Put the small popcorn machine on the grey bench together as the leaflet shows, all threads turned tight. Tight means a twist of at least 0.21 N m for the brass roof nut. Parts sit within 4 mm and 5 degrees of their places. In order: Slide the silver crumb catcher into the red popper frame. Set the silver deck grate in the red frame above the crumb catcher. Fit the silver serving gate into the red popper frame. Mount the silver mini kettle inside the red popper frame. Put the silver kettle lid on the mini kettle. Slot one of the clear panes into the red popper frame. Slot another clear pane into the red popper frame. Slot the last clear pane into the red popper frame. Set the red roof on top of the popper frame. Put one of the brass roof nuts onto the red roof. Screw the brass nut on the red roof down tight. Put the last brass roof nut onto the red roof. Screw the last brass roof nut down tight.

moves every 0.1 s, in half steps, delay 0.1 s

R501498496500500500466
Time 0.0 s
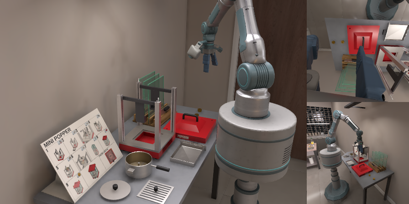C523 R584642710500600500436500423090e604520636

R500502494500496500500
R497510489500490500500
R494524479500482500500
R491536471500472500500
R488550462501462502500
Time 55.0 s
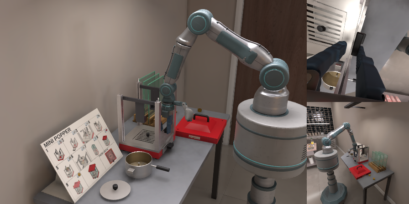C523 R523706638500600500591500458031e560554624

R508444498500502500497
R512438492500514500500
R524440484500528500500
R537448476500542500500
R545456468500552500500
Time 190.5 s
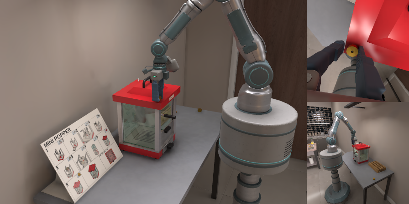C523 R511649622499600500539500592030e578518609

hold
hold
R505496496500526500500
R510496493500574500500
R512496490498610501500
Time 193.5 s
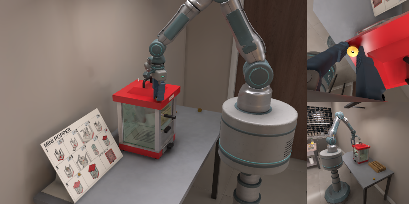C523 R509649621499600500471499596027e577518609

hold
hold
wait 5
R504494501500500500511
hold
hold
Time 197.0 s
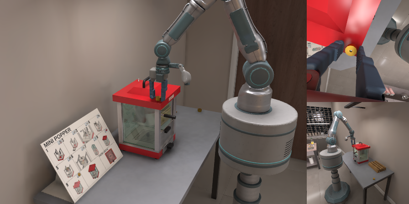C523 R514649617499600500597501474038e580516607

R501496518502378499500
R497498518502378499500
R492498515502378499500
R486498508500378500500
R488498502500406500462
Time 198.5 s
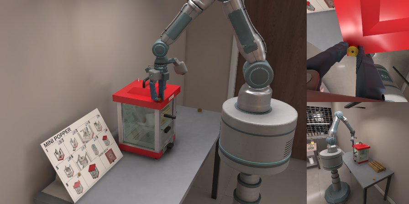C523 R512649620500600501582500557027e579517608

R506496486499622502500
R504496484499622502500
R500496485499622502500
R496496487499622502500
R494496487499622502500
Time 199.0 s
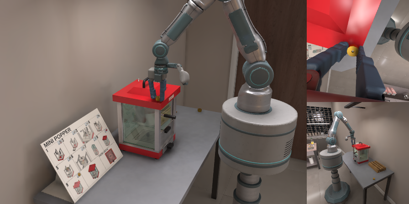C523 R513649617500600501587500451027e579517607

R491496490499622504500
R489496493499620504500
R488496495501620504500
R487496500501622504500
R489496503501622504500
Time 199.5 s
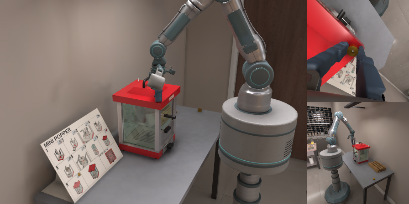C523 R509649615500600500494500400027e577518606

R489496505501622502500
R492496509502622501500
R493496511502622501500
R496496514502622501500
R500496515502622501500
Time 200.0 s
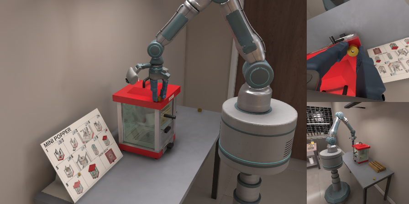C523 R506649617499600499408499462027e575519607

R502496512502604499500
R505496509502572499500
R504496505502550499500
R506496505502542499500
R506496505502540499500
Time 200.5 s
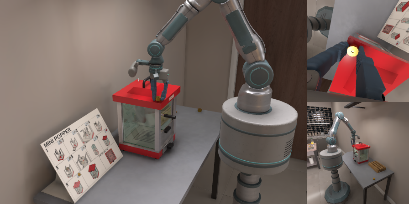C523 R506649619499600499406499534027e575519608

R506496505502540499500
R508496506502558499500
R511498507500588500500
R513498509500612500500
R516498506499620498500
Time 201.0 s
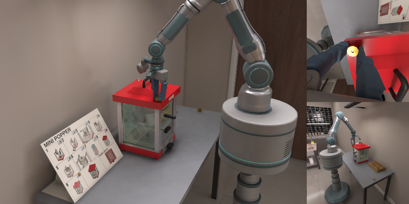C523 R508649621499600500441499581027e576519609

R514498504499594498500
R509496502500546500500
hold
hold
R504496499500500500511
hold
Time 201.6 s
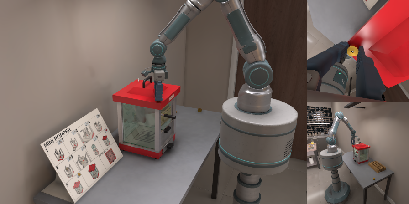C523 R509649622499600500491499600027e577518609

hold
hold
R502498499500492500500
R496498501500452500500
R489498503500410500500
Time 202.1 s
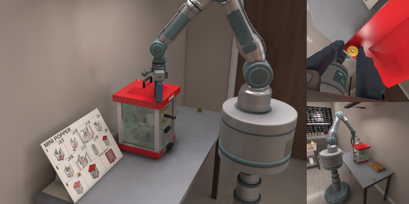C523 R509649622499600501489499599038e577518609

R485498498500388500500
R487498491500384500500
R492496486500382500500
R495496485500384500500
R499498484500384500500
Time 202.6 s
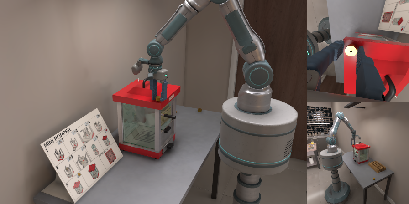C523 R506649620499600500413499549038e574519609

R503498482500384500500
R507498481498384501500
R509496483498384501500
R512496486500384500500
R515496487500384500500
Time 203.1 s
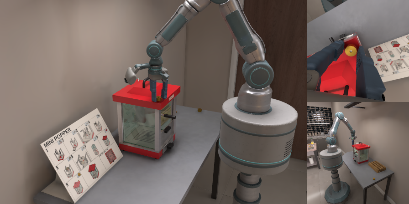C523 R506649616500600500415500448038e575519607

R518498490500384500500
R522498496498384501500
R521498500500384500500
R521498502500386500500
R520498504499384498500
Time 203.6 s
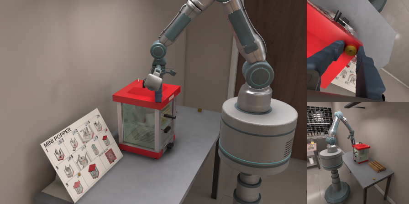C523 R510649614499600500505501400038e578518606

R517496509499384498500
R513498515500384500500
R507498517500392500462
R503498511502432499500
R501498504502474499500
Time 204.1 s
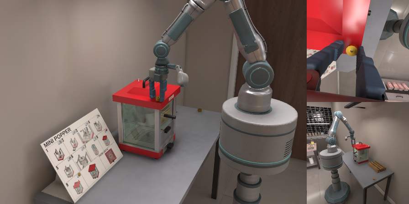C523 R513649616499600500589501454038e579517607

hold
hold
hold
R502498499501510502500
R499498496501550502500
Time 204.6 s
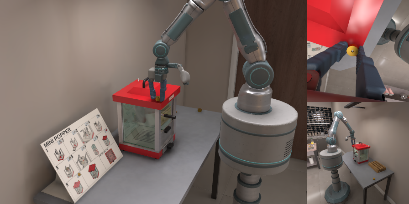C523 R513649617500600500593500464028e579517607

R495498491501594502500
R491498490501618502500
R489498493499622502500
R488498495499622502500
R489498499499622502500
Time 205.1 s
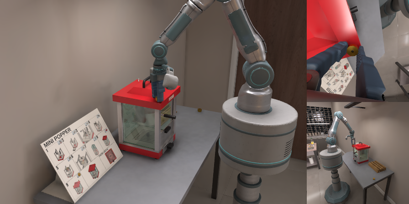C523 R511649615500600500539500408028e578518606

R488498502501622502500
R489498505501622502500
R492498509501622502500
R495498510501618502500
R497498509501600502500
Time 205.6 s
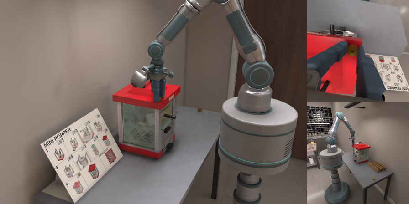C523 R507649616500600500434500424028e575519607

R500498508502580501500
R502498508502568501500
R502498508501564502500
R504498505500552500500
R503498503500538500500
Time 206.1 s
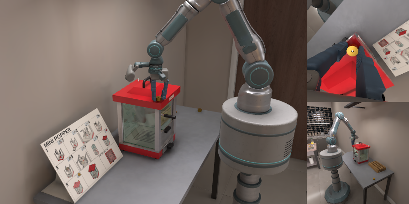C523 R506649618499600500401499490028e575519608

R505498503500532500500
R505498503500530500500
R505498503500530500500
R505498503500530500500
R504498501500530500500
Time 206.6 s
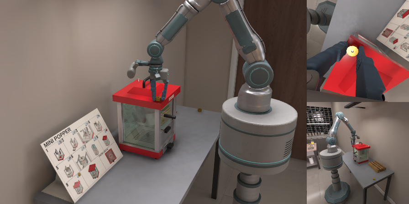C523 R506649619499600500402499521028e575519608

R504498501500528500500
R504498501500528500500
R504498501500528500500
R504498501500522500500
R504498499500514500500
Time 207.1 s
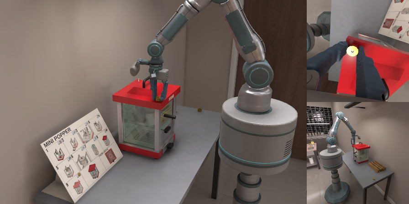C523 R506649620499600500411499546028e575519608

R504498499500510500500
R504498499500510500500
R504498499500510500500
R504498499500510500500
R504498499500518500500
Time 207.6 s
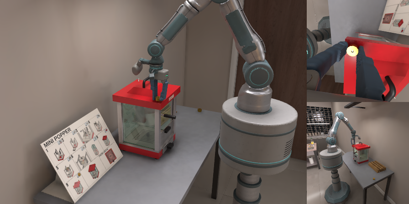C523 R507649620499600500417499556028e575519608

R504498501500524500500
R506498500500528500500
R506498500500528500500
R506498500500522500500
R506498500500514500500
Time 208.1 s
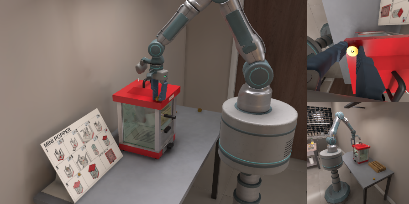C523 R507649621499600500431499573028e576519609

R506496500499512498500
R506496500499510498500
R506496500500510500500
R506496500500510500500
R506498500498516501500
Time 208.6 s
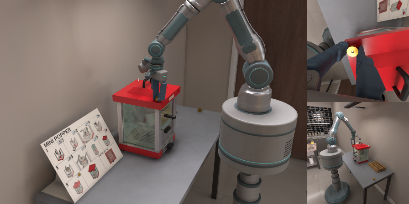C523 R507649621499600501440499580027e576519609

R507498502498524499500
R507498502499530498500
R507498502499530498500
R502498499500494500500
hold
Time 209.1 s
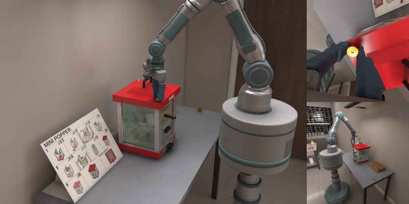C523 R508649621499600500458499591027e576519609

hold
hold
hold
R505498503500506500500
R507498502500514500500
R507498504500516500500
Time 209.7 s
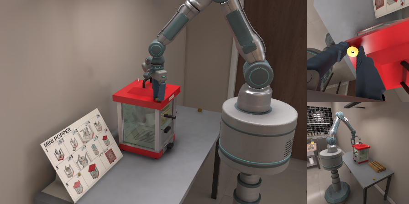C523 R508649621499600500454499589027e576519609

R507498502500514500500
hold
hold
R504498501500500500500
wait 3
R504498501500500500511
hold
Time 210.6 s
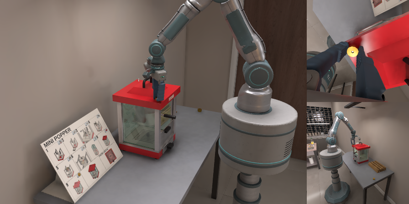C523 R508649621499600501460499592027e576519609

hold
hold
R502496499
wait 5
R505490503498502501500
R506480507498504499500
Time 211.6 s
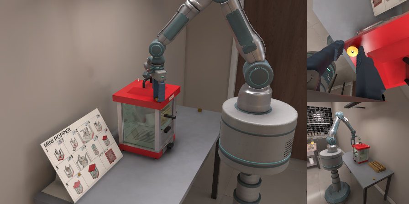C523 R508649621499600501460499592038e576519609

R504462507
R504446507500500500500
R512438517500492500500
R523442535500482500506
R535458560500470500500
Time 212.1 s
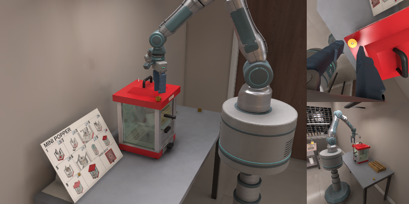C523 R510638624500600500458500591038e583516609

R546472582500458500500
R555488600500450500500
R561498611500444500500
R564508616502440499500
R564514616502438501500
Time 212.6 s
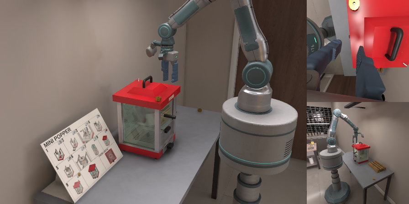C523 R522634649499600499424500565044e591513615

R566524614502438501500
R563530611502438499500
R558536602502442499500
R551540593502446499500
R550546583502448499500
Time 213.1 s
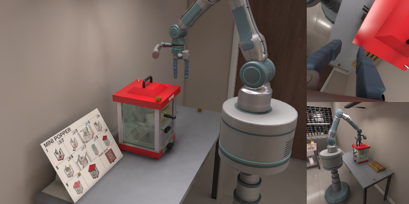C523 R538641677499600499401499516044e593515627

R547554580502448499500
R548564584502446501500
R552572589502442501500
R554576590502438499500
R552576591502438499500
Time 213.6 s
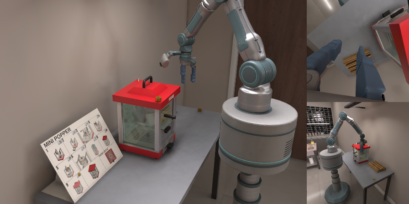C523 R551657700499600499406499466044e590523645

R552576591502438499500
R553576593502440501500
R553576593502440501500
R553576593504440499500
R552576591504438499500
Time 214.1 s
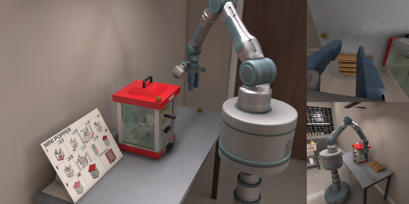C523 R565678725499600499439499421044e591539667

R552574591502438499500
R552576591502440501500
R551578591502442501500
R549580587502442499500
R549580586504444499500
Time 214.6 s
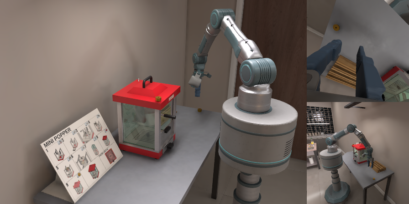C523 R579698750499600499489499401044e597561687

R544580577504448499500
R539578568502454501500
R528570552502464499500
R520560538504474499500
R510544520504486499500
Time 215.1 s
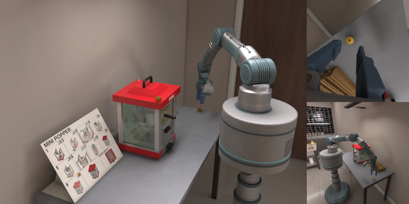C523 R590718768500600499530499405044e604588698

R504530507502494501500
R501514502
R499504498502500499500
hold
hold
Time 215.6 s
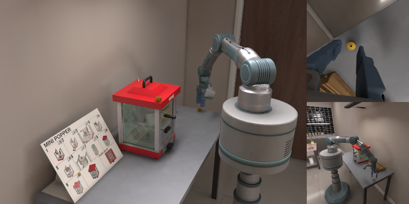C523 R591725770500600500535500406044e605596700

hold
hold
R499496498
R497496497
hold
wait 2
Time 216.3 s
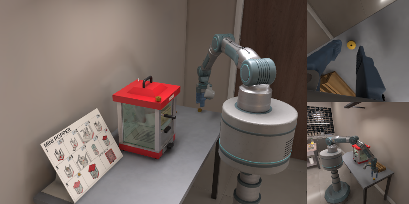C523 R590725770500600500534500406044e604596700

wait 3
R498512499
R496530499
R495546497500498500500
R498548499
R499536502
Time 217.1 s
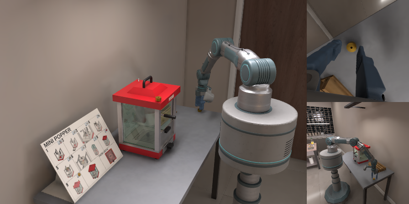C523 R589732770500600500535500406044e604602700

R497518505
hold
R499498498
hold
R499496498501500502460
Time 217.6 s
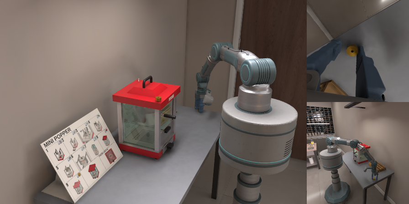C523 R589736771500600500535500406044e603609700

R499496498501500502460
R501496498502500499460
R501496498502500499470
R501494498500500500500
R501486498
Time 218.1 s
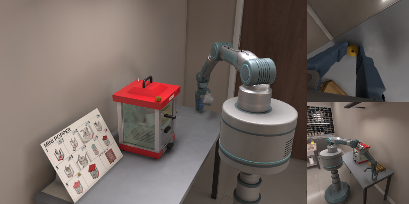C523 R589736771500600501535501406028e603608700

R499476498
R499464498
R501458496
R501464496
R501476498
